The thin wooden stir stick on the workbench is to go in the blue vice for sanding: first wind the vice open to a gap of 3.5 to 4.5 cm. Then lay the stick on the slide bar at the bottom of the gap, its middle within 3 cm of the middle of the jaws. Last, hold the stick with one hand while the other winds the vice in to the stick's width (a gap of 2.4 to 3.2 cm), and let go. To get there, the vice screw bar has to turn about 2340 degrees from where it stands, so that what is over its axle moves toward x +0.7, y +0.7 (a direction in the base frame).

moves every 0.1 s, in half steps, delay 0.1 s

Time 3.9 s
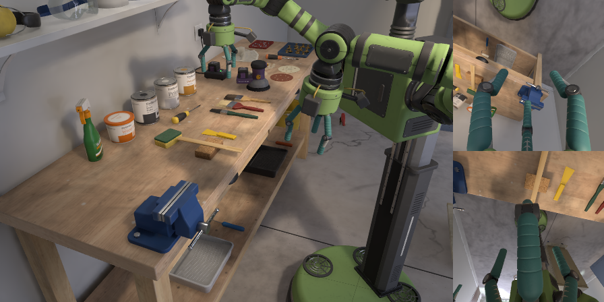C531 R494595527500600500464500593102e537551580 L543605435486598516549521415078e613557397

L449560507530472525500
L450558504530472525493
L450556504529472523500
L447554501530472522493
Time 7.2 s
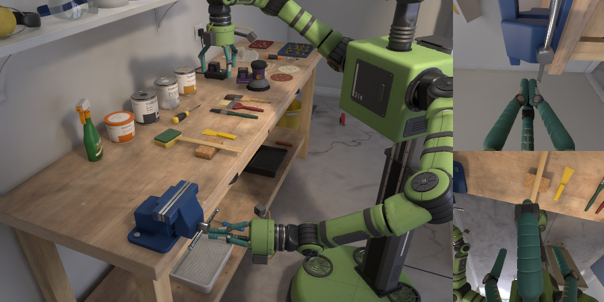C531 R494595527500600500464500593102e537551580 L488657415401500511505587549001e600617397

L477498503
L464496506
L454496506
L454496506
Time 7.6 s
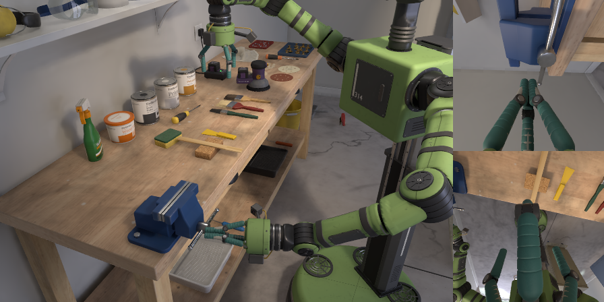C531 R494595527500600500464500593102e537551580 L484657415401500511505587549001e598617398

L460498504
L473510498
L485520491
L494534489
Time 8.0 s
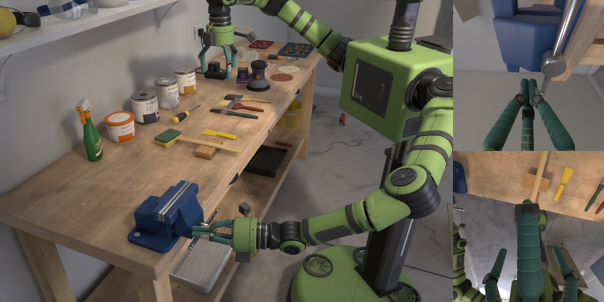C531 R494595527500600500464500593102e537551580 L477656416401500511505587549001e592618402

L498542491
L504566505
L510596520
L524606547
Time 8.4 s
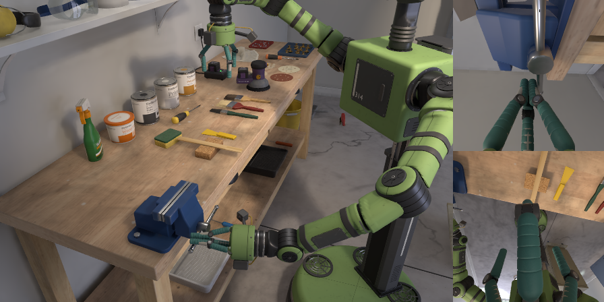C531 R494595527500600500464500593102e537551580 L476662415401498511504587549001e589622406

L538598577501500494500
L546560601e522532503
L549514614e528512483
L545462609e530488467
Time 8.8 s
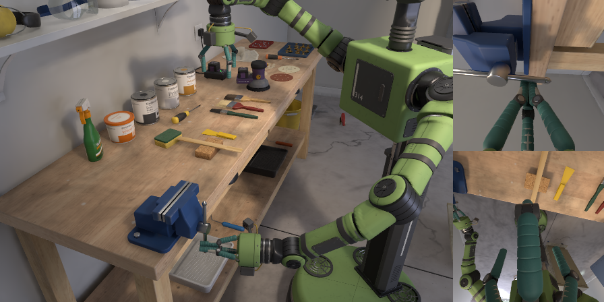C531 R494595527500600500464500593102e537551580 L481676424400498509503586550001e591631411

L540420596e529472457
L523388561e521452453
L506368521e519440452
L486378476e513436459
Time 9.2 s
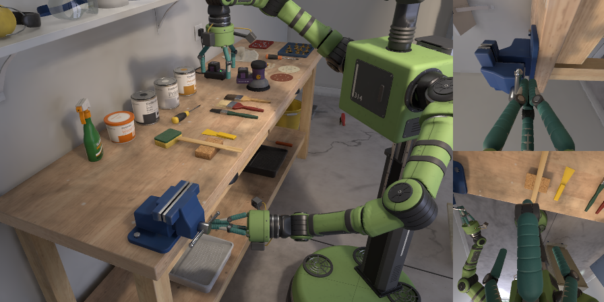C531 R493595527500600500464500593102e537551580 L488667438400502508506586550001e596628404

L471402434e511446469
L457438394
L450476374
L454526376
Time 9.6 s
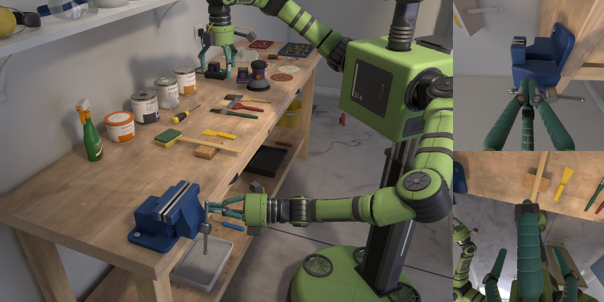C531 R494595528500600500464500593102e537551580 L484651431401502513508586550001e597618399

L462568397
L481606441
L501626482
L519628524
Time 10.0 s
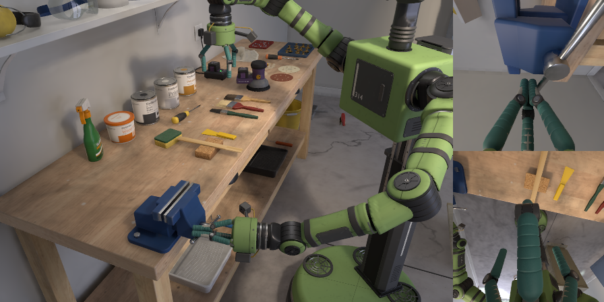C531 R494595528500600500464500593102e537551580 L477658415401499512505586550001e593622403

L534616560
L544580592e521542514
L549534611
L549482611
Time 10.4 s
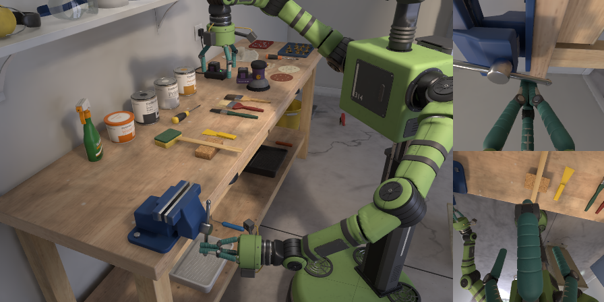C531 R494595527500600500464500593102e537551580 L482675422400499510504587550001e593632410

L546442607
L533400578
L516376543e519446452
L494374492
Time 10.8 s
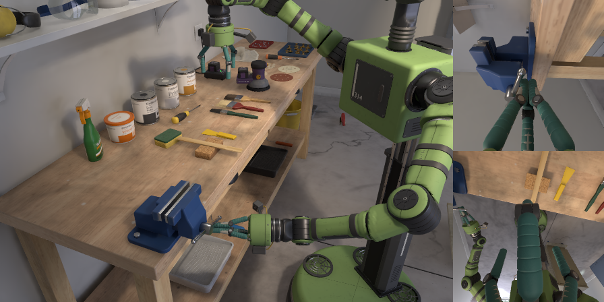C531 R493595527500600500464500593102e537551580 L489669437400502509506586550001e599632405

L476392447
L462426410
L453460382
L452508377
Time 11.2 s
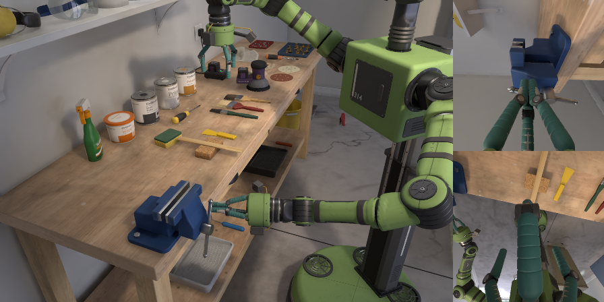C531 R494595527500600500464500593102e537551580 L486652432401501512507586550001e601622398

L459550387
L476596425
L493622462
L511632504
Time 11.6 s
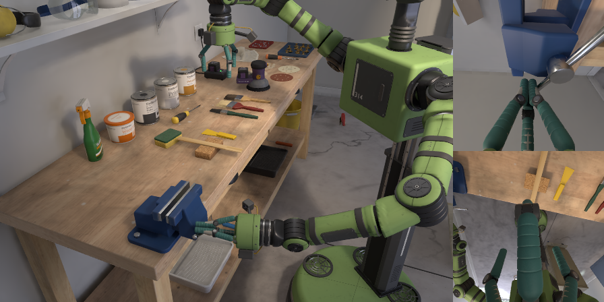C531 R494595528500600500464500593102e537551580 L479655416401499512505587550001e597624402

L526630543
L542602579e515554526
L549562604
L551510613
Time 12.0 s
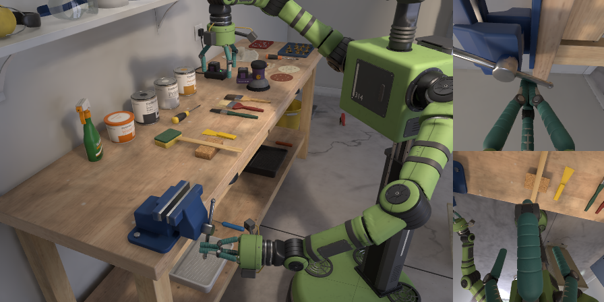C531 R494595527500600500464500593102e537551580 L482673419401498510503587550001e595633409

L549468611
L540424593
L528390565e523462459
L506378513
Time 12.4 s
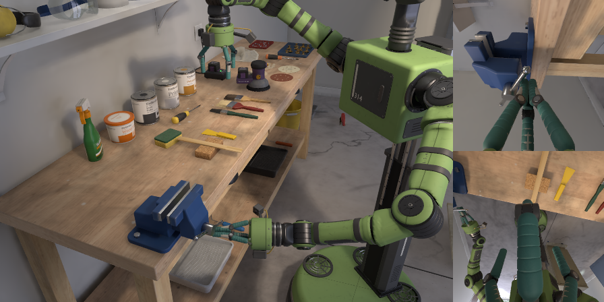C531 R493595526500600500464500593102e537551580 L489671435400501509505586550001e602636406

L489384473
L470416427
L457442394
L452488377
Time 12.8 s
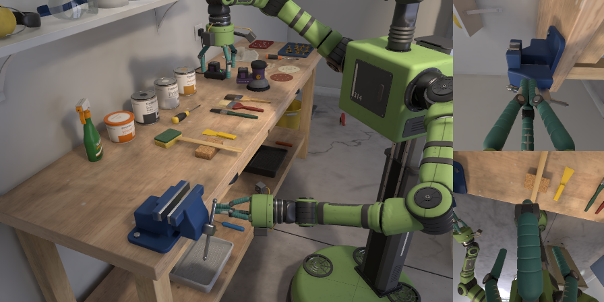C531 R493595527500600500464500593102e537551580 L488653434401502512508586550001e604626399

L456528379e477506516
L470580409
L486614443
L504628489
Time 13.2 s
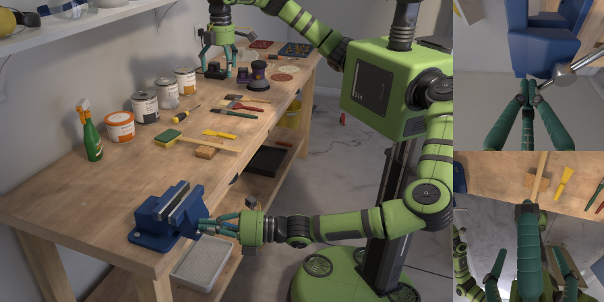C531 R494595528500600500464500593102e537551580 L481654416401499512505587550001e601626401

L517628522
L524600540
L522568541
L515534529
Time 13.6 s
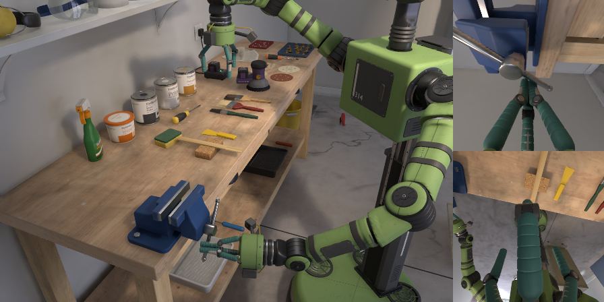C531 R494595527500600500464500593102e537551580 L482671416401499510504587550001e597633408

L508514517
hold
hold
hold
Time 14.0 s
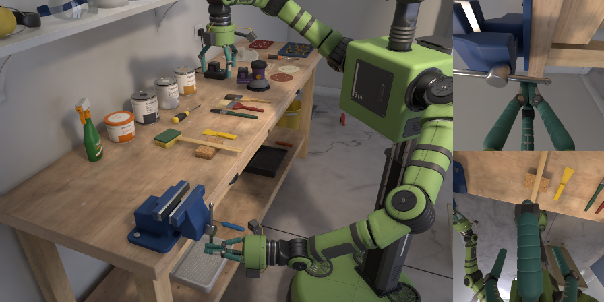C531 R494595527500600500464500593102e537551580 L484675420401500510505587550001e598636409

L506510511
L513516526
L526512556
L538500584
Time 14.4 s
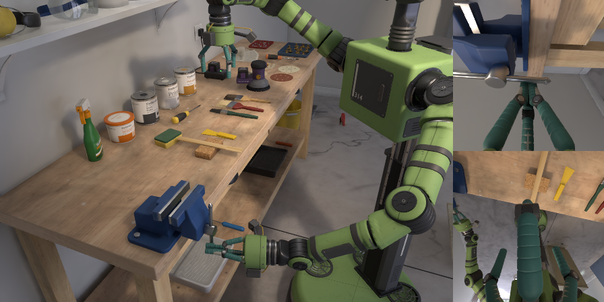C531 R494595527500600500464500593102e537551580 L484676421401500510505587550001e599637409

L544464598e547518486
L541426597e543500477
L526386566e529474462
L511368530e517454456
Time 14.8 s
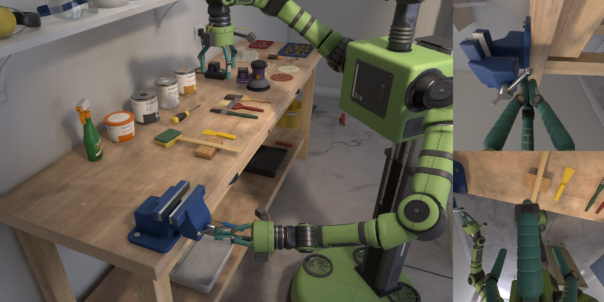C531 R493595526500600500464500593102e537551580 L491673433400501508505586550001e606640407

L490378480
L472396435
L458430401
L450466379e488486497
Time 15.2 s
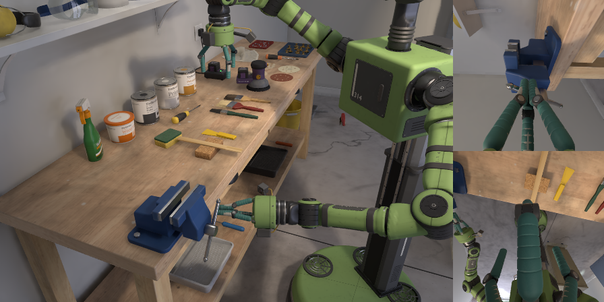C531 R493595527500600500464500593102e537551580 L490654434401503512509586550001e608631400

L453516379e473494508
L463564394500494503500e459500519
L478604433
L495624471
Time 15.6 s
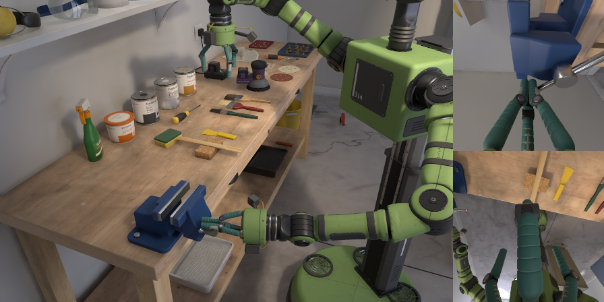C531 R494595528500600500464500593102e537551580 L483653416401499511505587549001e604629400

L515632516
L530624555
L544592588
L550552609
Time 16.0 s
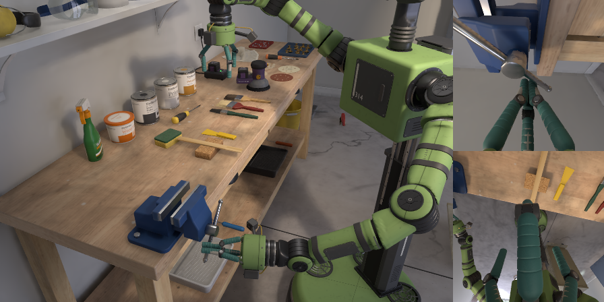C531 R494595527500600500464500593102e537551580 L483671416401497510503587550001e600636407

L549496611
L548454607
L537412583e548502480
L522378551e526470462
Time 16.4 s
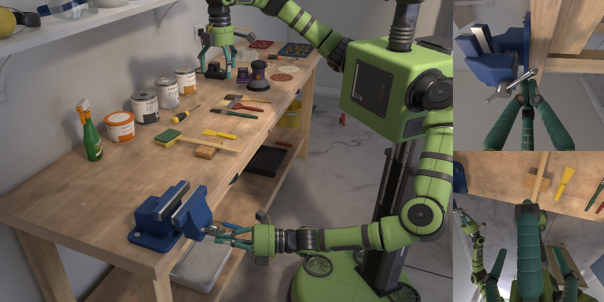C531 R493595526500600500464500593102e537551580 L491674431400500508504586550001e609644409

L501374504
L482388458
R503504500498504501500 L468420421
R504510499498510501500 L458444398499500506500
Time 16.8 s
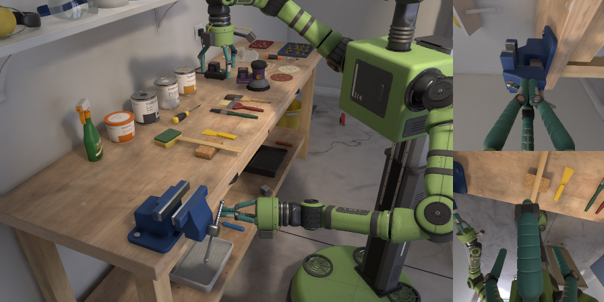C531 R493595527500600500464500593102e537551580 L492656434401502511507586550001e612637402

R504516499500514503496 L460480394e493514513
R503520498500516503500 L469510412e490520520
R502520496500516503500 L479538435
R502520496498518501500 L484546451
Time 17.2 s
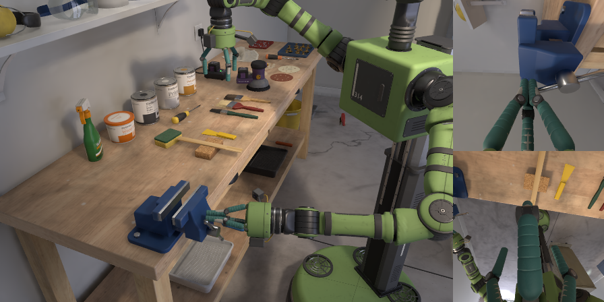C531 R494597527499600499471500596098e538551582 L485649419401500512506587549001e610637403

R502520499498518501497 L487546454
R500528497498524504500 L491564466
R502540496498532504496 L497596477
R503550495497540505500 L508622507
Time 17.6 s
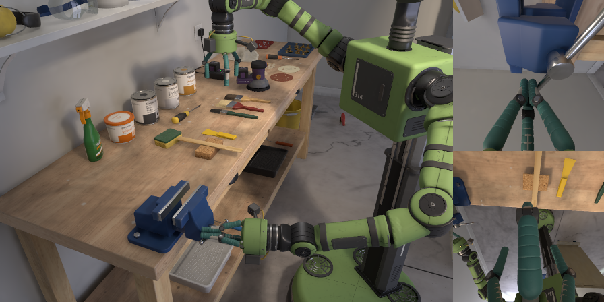C531 R495601527497600499482501598095e538552583 L483656413401499511504587550001e605633402

R502554496497544505500 L524632540
R500556497495546507497 L538610574
R500554497496546508494e496518514 L549574601
R503552500495546507500 L549524611
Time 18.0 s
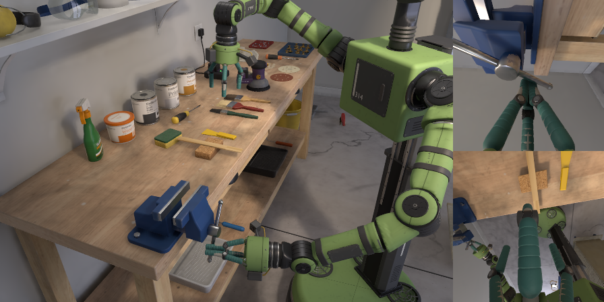C531 R495610527493600498508502600088e538554586 L486673416401498510503587550001e603639409

R504552502497546505497 L549476611
R505550506497544505500e493518511 L541434595e569544517
R506548508498540507500e492518509 L529400569e544508491
R506544508495540507497e493522511 L514384534e513466459
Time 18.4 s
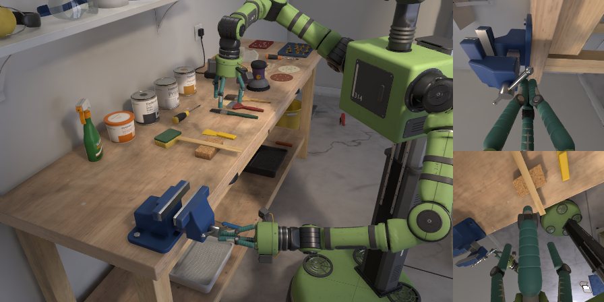C531 R496620526489599499535505593082e537557588 L493673432400501508505586550001e615649413

R507546505495540507500e493518508 L496384495
R508550504495544507496e491524507 L481398454
R508550504496544508500e490522503 L464426412
R508550504498544507500e490524503 L455452391
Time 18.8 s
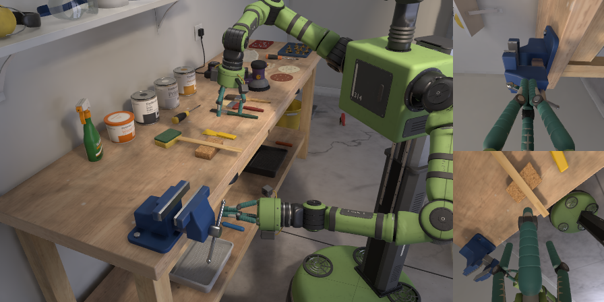C531 R496628527485599500557509582075e535561590 L493655433401502511507586550001e615642405

R507542502498538507497e492516499 L457490394
R506538501498534504500e492516499 L467528406e482584593
R504534502498530504497e493518501 L478560426e474586609
R505542503498534504500 L487590444e465568611
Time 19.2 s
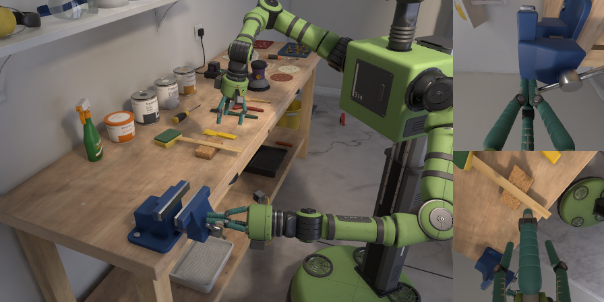C531 R498636528481598502575513565072e534564590 L486650418401500513506587549001e612646410

R505546503497540505497e489526499 L495616471
R507552502495544507500e488526497 L512634509
R507552502495544507500e489528499 L527632545
R505550503498542507497e488528494 L540604580
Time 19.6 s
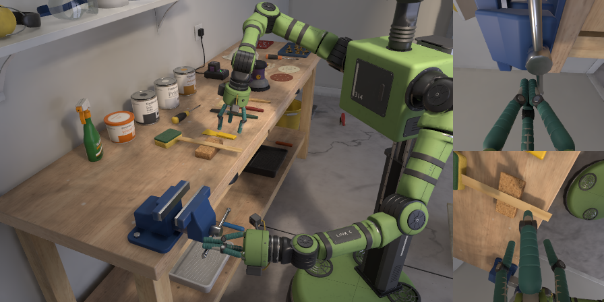C531 R499644529479598505587516546065e532568589 L484664411401498511503587550001e606656429

R507546505498540507496e488534497 L548566603
R507540505497534505500 L547514608
R505532506497528505500 L543476603
R505524506498522504500 L533454584
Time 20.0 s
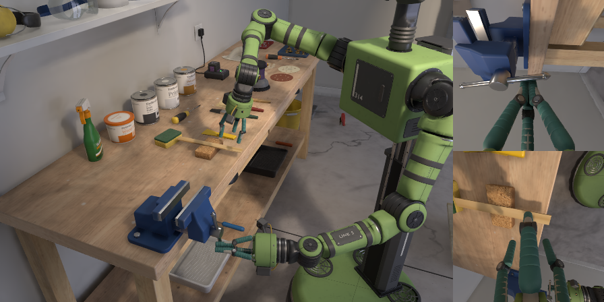C531 R500652529477597509595521523061e529574589 L491676424400499508503586550001e614664439

R505516506498516501500 L520448558
L509466531
L504484515
hold
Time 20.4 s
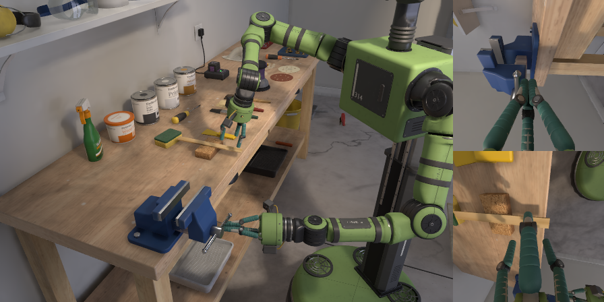C531 R501656530477597510597522512061e529575588 L495668434400500510505587550001e622662430

hold
hold
R500514503
R497530502
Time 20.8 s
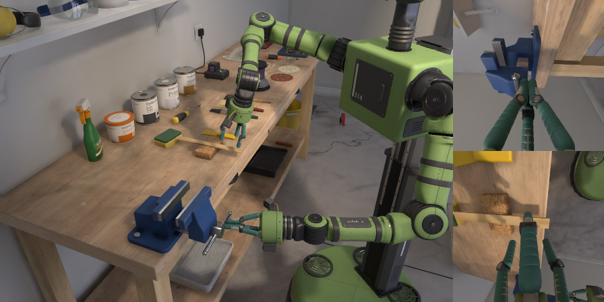C531 R501656530477597510597522512061e529576588 L496668435401500511505587550001e622662430

R495550504
R495558504
R495556504
R497544502e494538502
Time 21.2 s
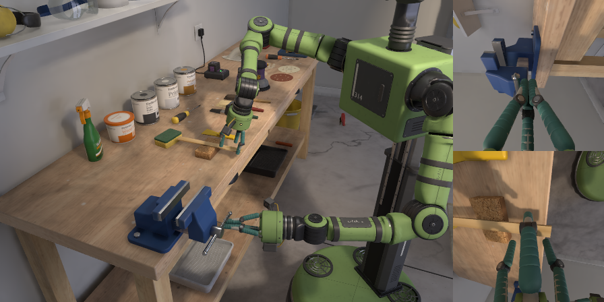C531 R500664531477597510597522512061e527579587 L496668435401500511505587550001e622662430

R498526501e497532505
hold
hold
hold
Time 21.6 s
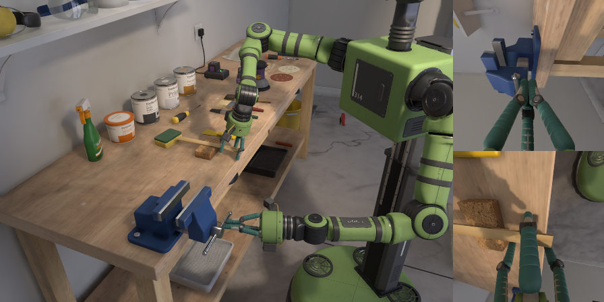C531 R500669531477597510597522512061e527584587 L496668435401500511505587550001e622662430

R500500500501498502461
hold
hold
hold
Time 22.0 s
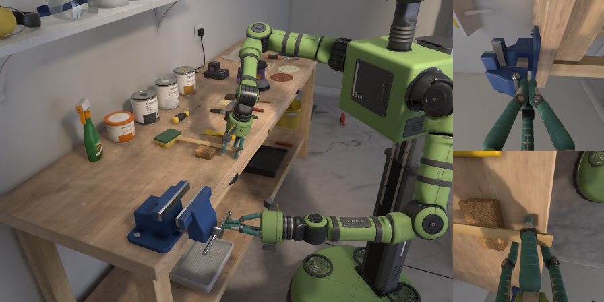C531 R500669531476597511597522513035e527584587 L496668435401500511505587550001e622662430

hold
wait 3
R499482498
R498462494500498500500
R493440472500488500500
